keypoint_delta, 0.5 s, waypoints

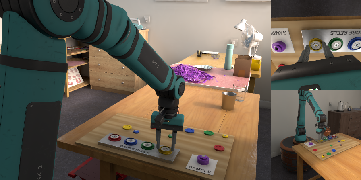R 122 464 861, 0 100 0, -97 0 22, 42. Camera 508, 1 29 96, 100 -3 0

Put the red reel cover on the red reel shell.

R506485501
